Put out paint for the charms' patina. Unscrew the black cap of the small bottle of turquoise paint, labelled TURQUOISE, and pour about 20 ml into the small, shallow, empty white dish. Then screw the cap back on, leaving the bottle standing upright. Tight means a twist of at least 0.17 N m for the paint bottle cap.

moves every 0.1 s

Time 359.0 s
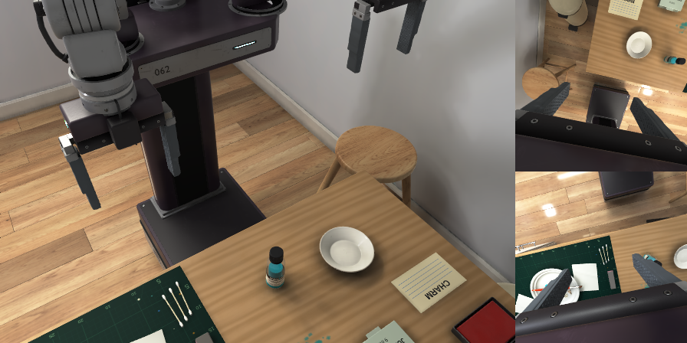C545 R456615355500600500585500553110e437531414 L555600418500600500415500447110e523527473

R500499501 L500499501
R500501501 L500502501
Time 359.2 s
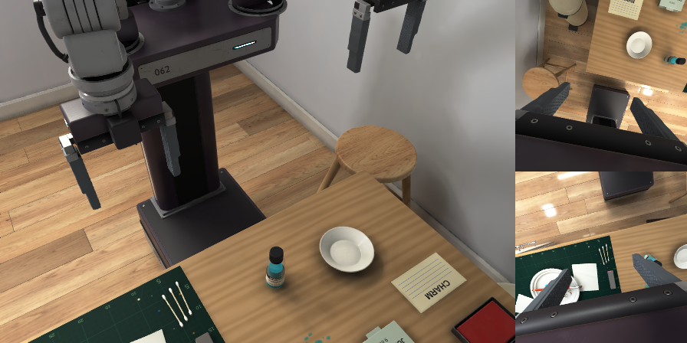C545 R456615355500600500585500553110e437531414 L555600418500600500415500447110e523527472

R500508501e500509500 L499508501e500509499
R499516501e500517500 L499515501e500518500
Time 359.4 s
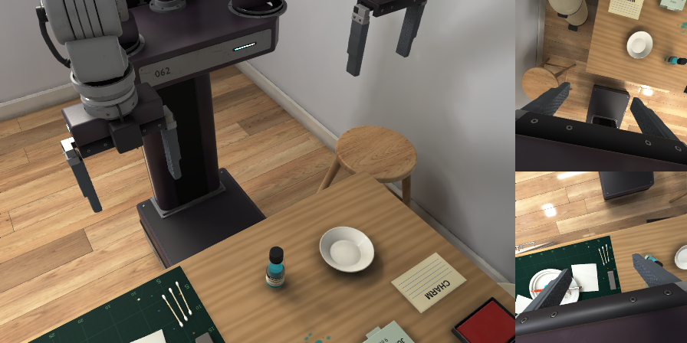C545 R456618355500600500585500553110e437532414 L555602418500600500415500447110e523528472

R499522501e500522500 L500522501e500522500
R500524501e500522499 L500525501e501522499
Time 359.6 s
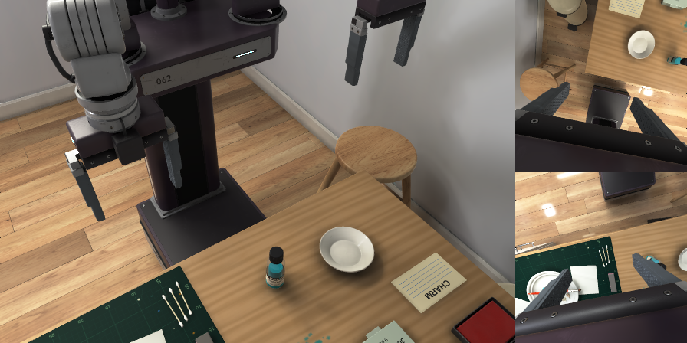C545 R456623355500600500585500553110e437537414 L555608418500600500415500447110e523533472

R500524501e501522499 L500525501e500522499
R500521501e500521500 L499521501e500521500
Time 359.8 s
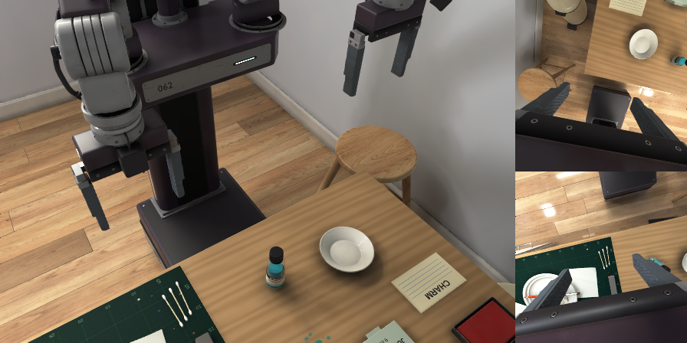C545 R456628355500600500585500553110e437542413 L555613417500600500415500447110e523537472

R500520501e500521500 L499519501e500521500
R500519501e500521500 L499519502e500521500
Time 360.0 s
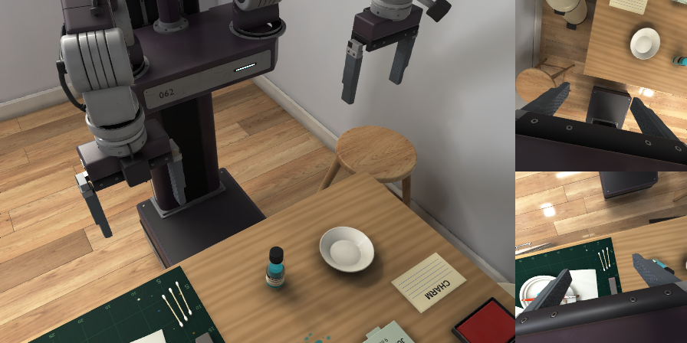C545 R456632355500600500585500553110e437546413 L555617418500600500415500447110e523542472

R500519501e500521500 L500520502e500521500
R499518501e500521500 L500519501e501521500
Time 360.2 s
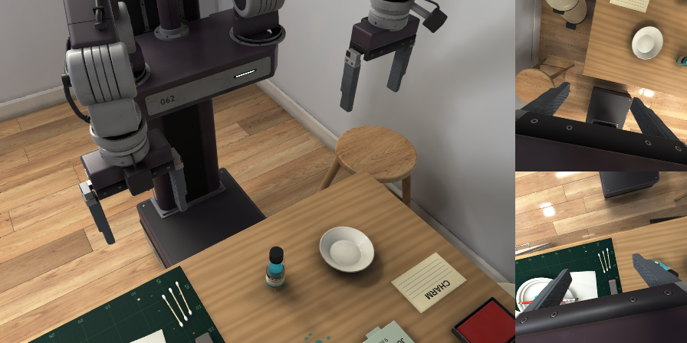C545 R456637355500600500585500553110e437551413 L555622418500600500415500447110e523546472

R499515501e500520501 L500515501e500521500
R500508501e500514501 L500508501e500515500
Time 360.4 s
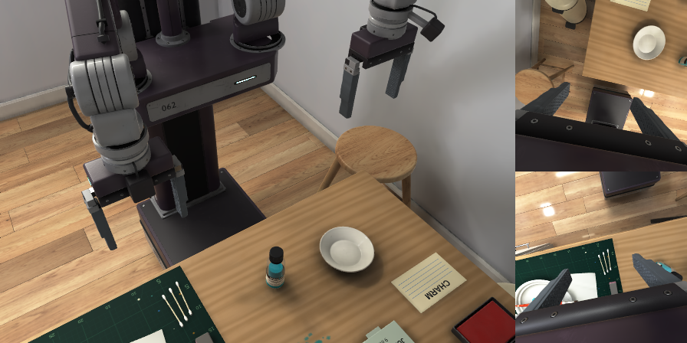C545 R456640355500600500585500553110e437555414 L555625418500600500415500447110e523550472

hold
hold
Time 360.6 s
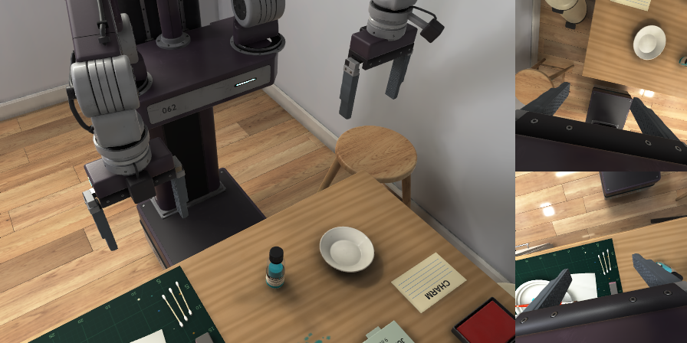C545 R456640355500600500585500553110e437556414 L555625418500600500415500447110e523552473

hold
hold
hold
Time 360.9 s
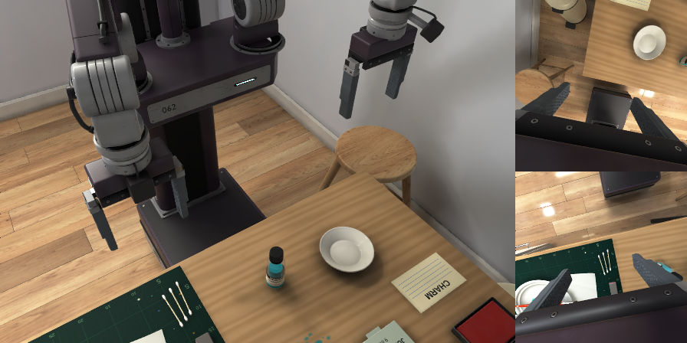C545 R456640355500600500585500553110e437556414 L555625418500600500415500447110e523552473

R499499501500510500460 L494505495496502498500
R499499501500520500460 L488511488493505496500
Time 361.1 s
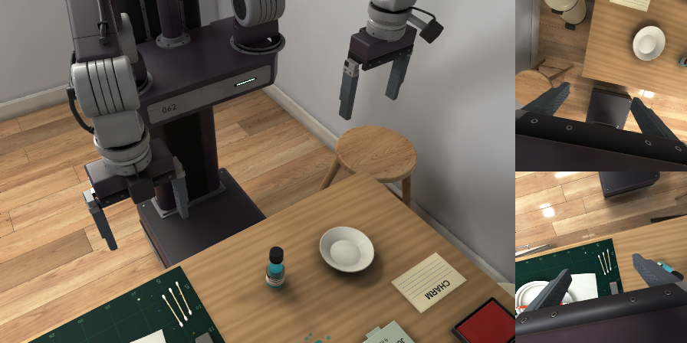C545 R456640355500600500588500548101e437556414 L555626417501600498415500448110e522551473

R499499501500526500460 L481516481489507494500
R500500501500528500477 L477520476486508493500
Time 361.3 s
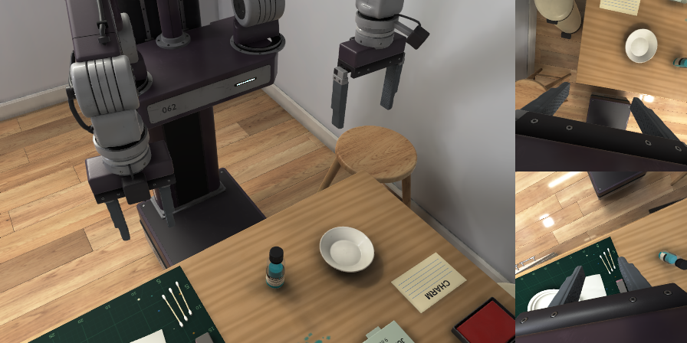C545 R456640355500600500595500531061e437556414 L551629413505599491412500452110e519549475

R500500501500530500500 L474522474484509493500
R500499501499532500500 L474522474484510493500
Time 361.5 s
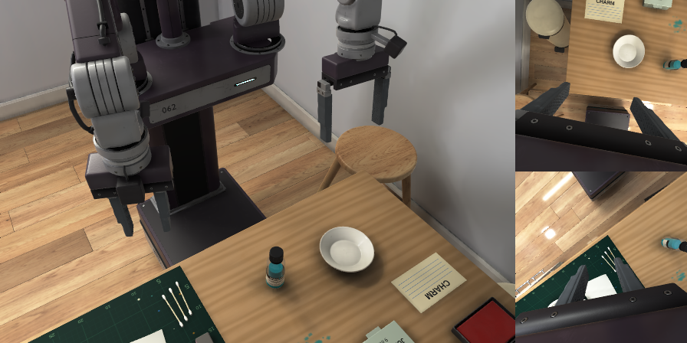C545 R456640355500600501600500510048e437556414 L545634407509597480409500458110e515547476

R500499501499533500500 L474521474483510494500
R500499501500534500500 L473521474483509495500
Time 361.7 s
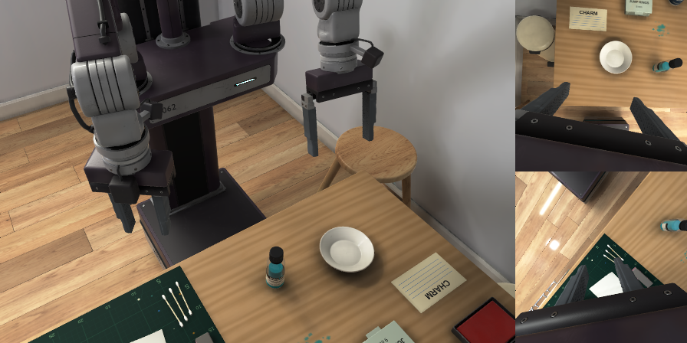C545 R456640355500600500599500485048e437556414 L540639401512594468406500465110e513547477

R500499501500535500500 L473522473482509495500
R500499501500535500500 L472522473482509495500
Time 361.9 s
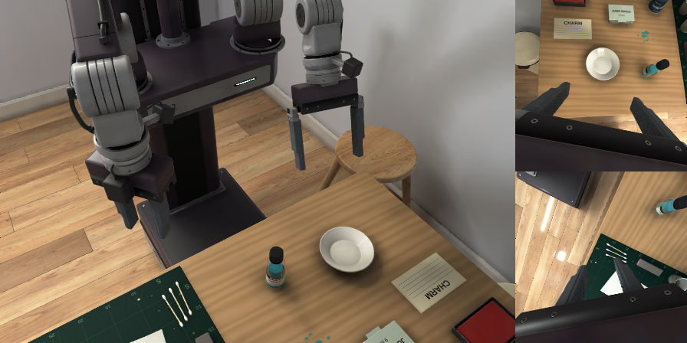C545 R456640355500600500592500460048e437556414 L534644395513589456404500471110e511547476

R500499501500535500500 L472521473482508496500
R500499501500534500500 L471521473482508496500
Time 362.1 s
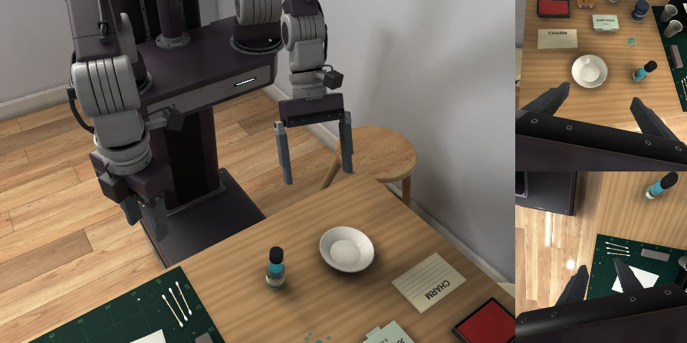C545 R456640355500600500579501438048e437556414 L529649389513582444403500477110e510549472

R500499501499533500500 L470521473482508497500
R500500501499533500500 L468521473481508497500
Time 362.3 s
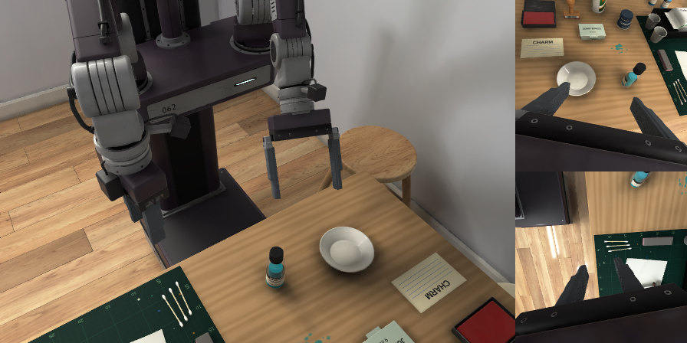C545 R456640355500600500561500421048e437556414 L523653383512574434402500482110e508552467

R500499501500531499500 L468521474481508498500
R500499501500529499500 L470521475482508498500
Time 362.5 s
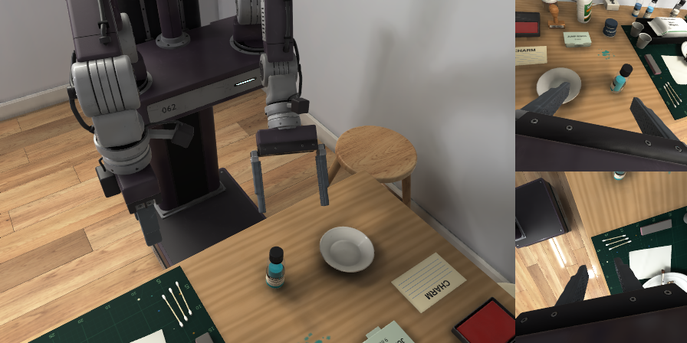C545 R456640355500600500541500409048e437556414 L516658378509565424401500488110e507558459

R500499501500527500500 L475517478484507499500
R500499501500524500500 L482513484487505499500
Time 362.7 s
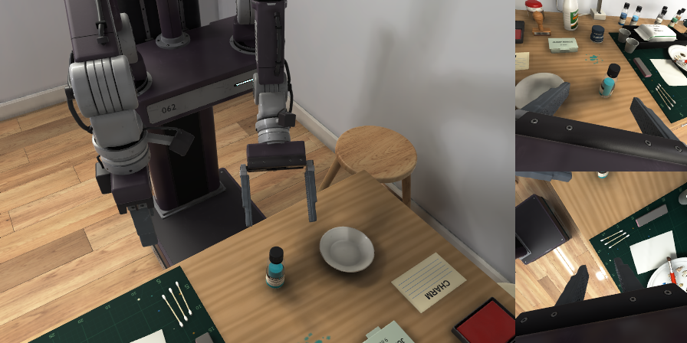C545 R456640355500600500526500404048e437556414 L512661374507558419400500492110e505565452

R500499502500514500500 L490507492
R500499502500505500500
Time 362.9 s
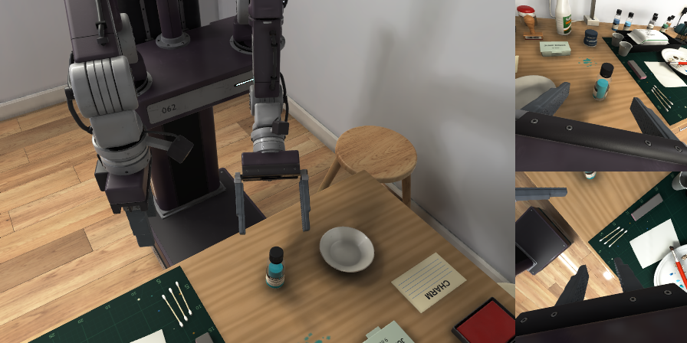C545 R456640355500600500510500400048e436556414 L508664370505551414400500495110e504569449

hold
hold
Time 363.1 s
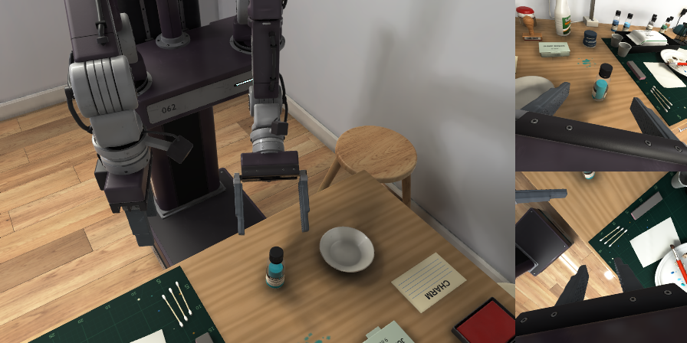C545 R456640355500600500509500400048e436556414 L508664370505550414400500495110e504569449

hold
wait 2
R500498502 L500498502
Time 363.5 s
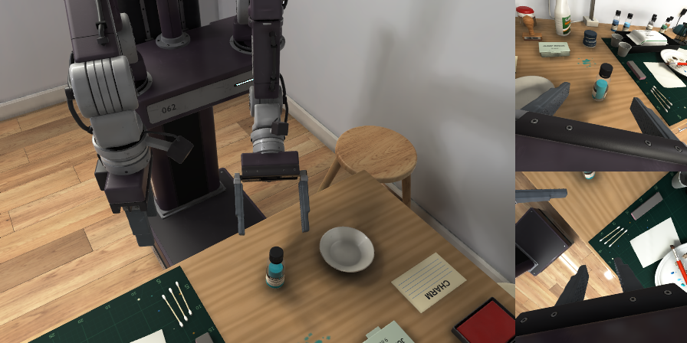C545 R456640355500600500509500400048e436556414 L508664370504550414400500495110e504569449

hold
hold
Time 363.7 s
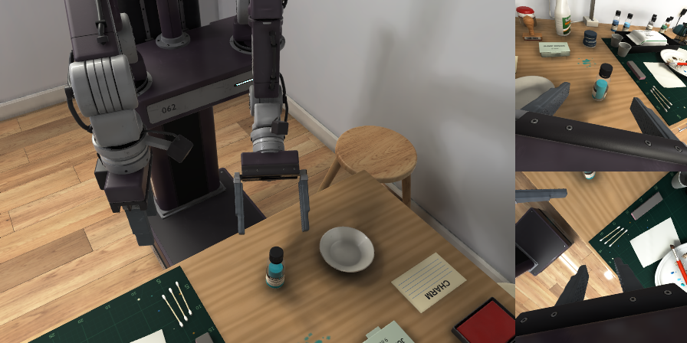C545 R456640355500600500509500400048e436556414 L508664370504550414400500495110e504569449

L501499501
hold
hold
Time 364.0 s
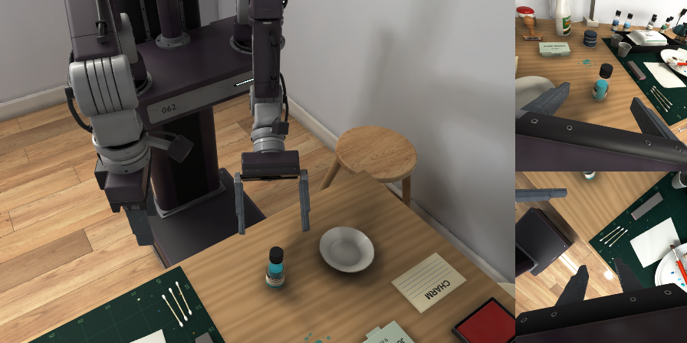C545 R456640355500600500509500400048e436556414 L508664370504550414400500495110e504569449

L500504493499500500460
L501510483499500500460
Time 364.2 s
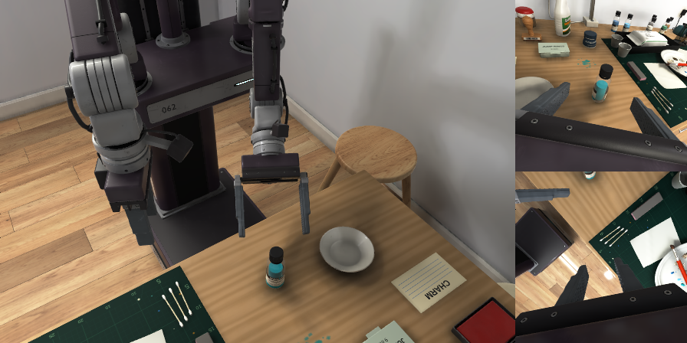C545 R456639355500600500509500400048e436556414 L508665368504550413400500495109e504570449

L501517474500500500460
L502519468500500500467
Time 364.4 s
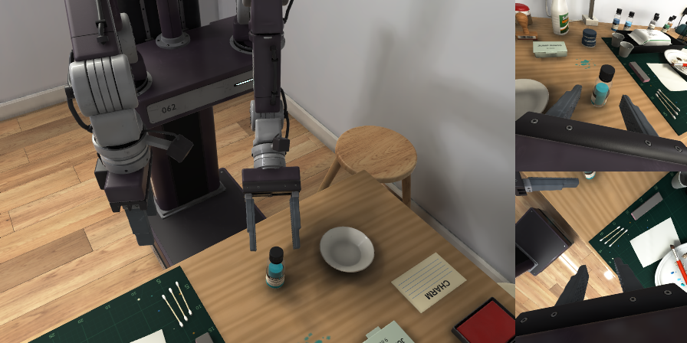C545 R456640355500600500509500400048e436556414 L509669362504550414400500495070e504575446

L501517470
L501514477
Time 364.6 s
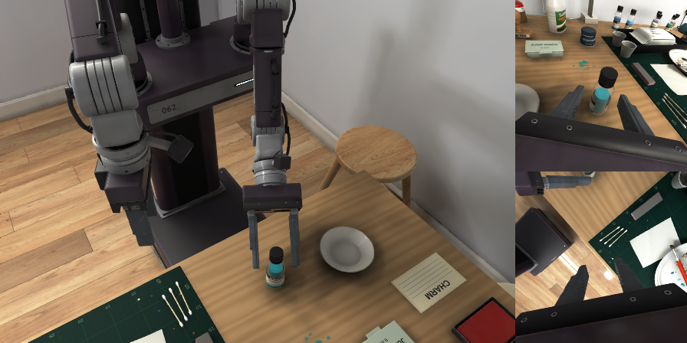C545 R456640355500600500509500400048e436556414 L509673355504550413400500495062e505580443

L501509485
L501505491
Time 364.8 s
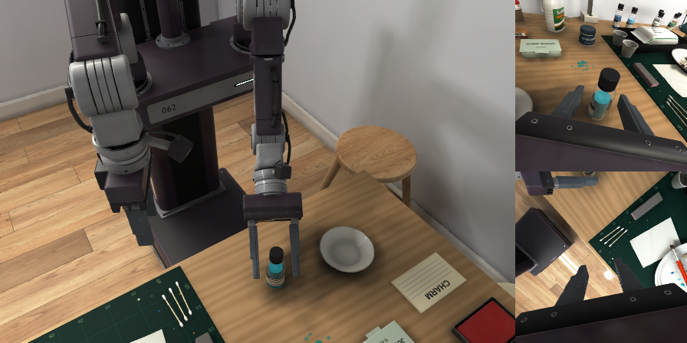C545 R456640355500600500509500400048e436556414 L509675352504550413400500495062e505584441

R501499502 L500501496
hold
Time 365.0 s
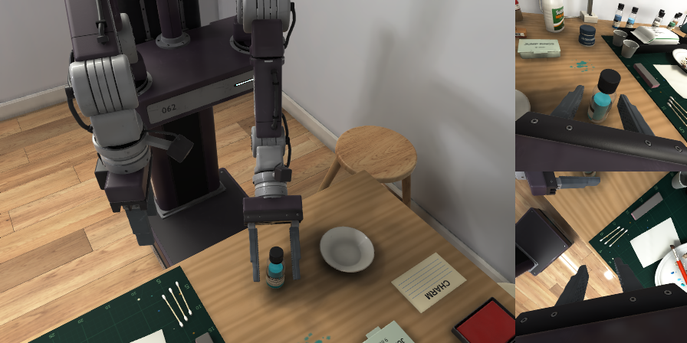C545 R456640355500600500509500400048e436556414 L509675351504550413400500495062e505585441

L500499501
L501499501500500500460
R500499501 L501499501500500500460
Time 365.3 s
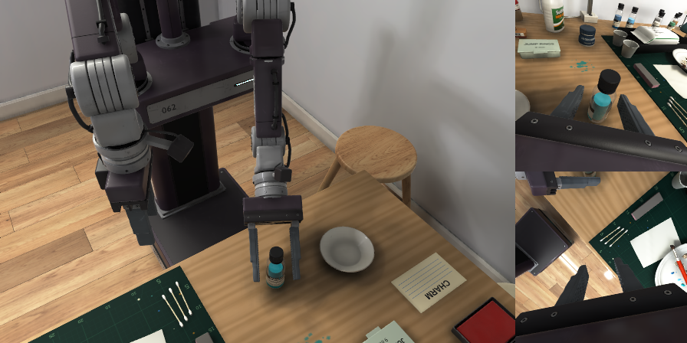C545 R456640355500600500509500400048e436556414 L509675351504550413400500495062e505585441

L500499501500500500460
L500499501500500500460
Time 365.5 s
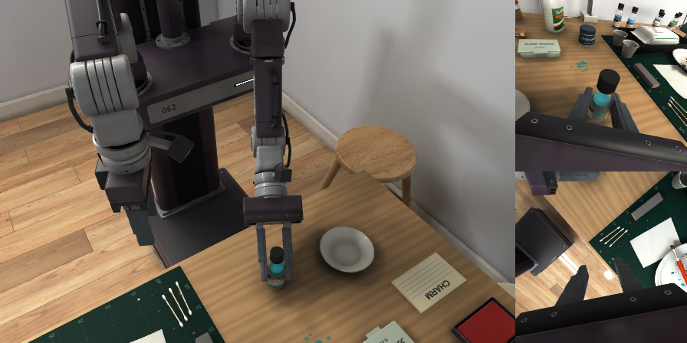C545 R456640355500600500509500400048e436556414 L509675351504550413400500495033e505585441

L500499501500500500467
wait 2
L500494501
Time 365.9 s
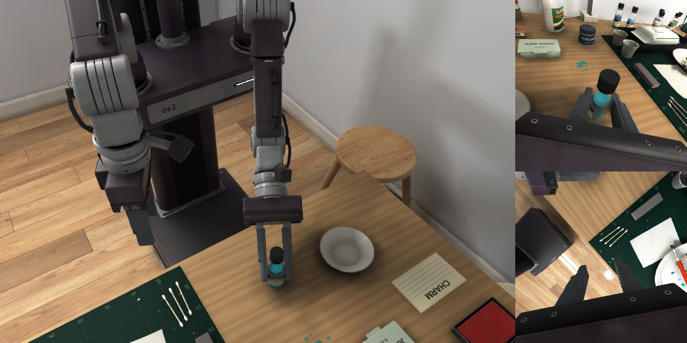C545 R456640355500600500509500400048e436556414 L509675351504550414400500495033e505585441

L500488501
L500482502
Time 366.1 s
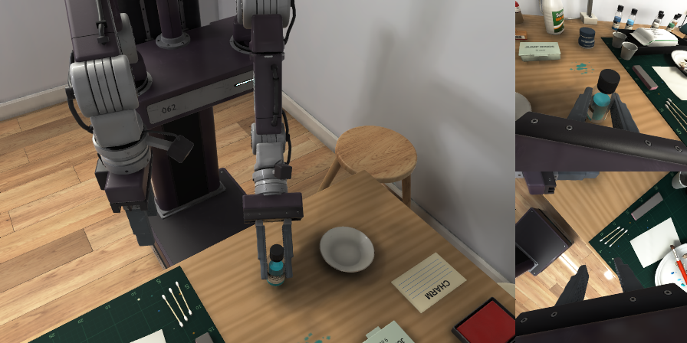C545 R456640355500600500509500400048e436556414 L509672351504550414400500495034e505583441

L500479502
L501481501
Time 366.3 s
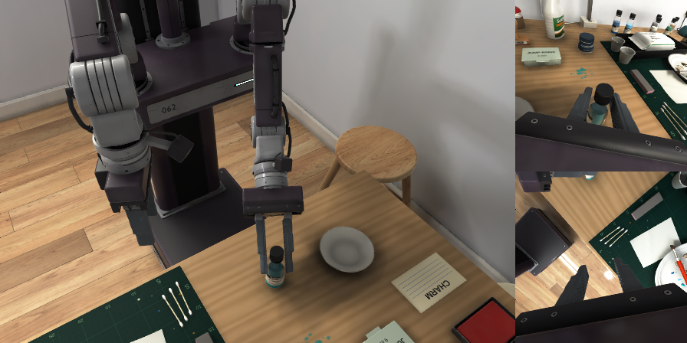C545 R456640355500600500509500400048e436556414 L509668351504550414400500495034e504580443

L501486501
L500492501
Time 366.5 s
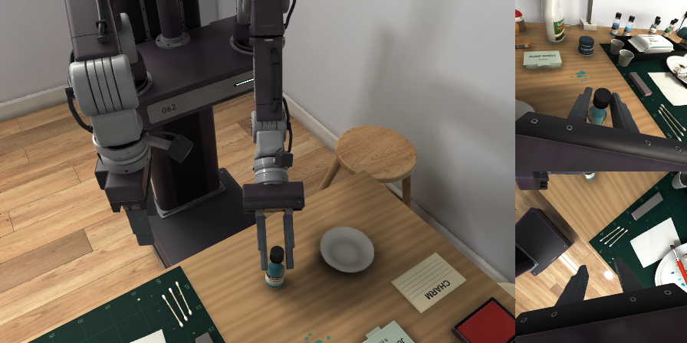C545 R456640355500600500509500400048e436556414 L509665351504550414400500495034e505578444

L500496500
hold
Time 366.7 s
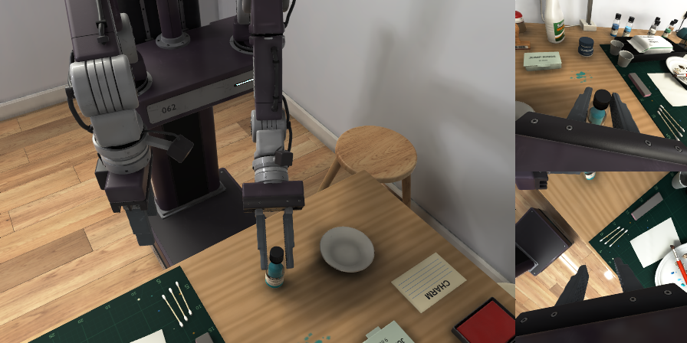C545 R456640355500600500509500400048e436556414 L509665351504550414400500495034e504577444

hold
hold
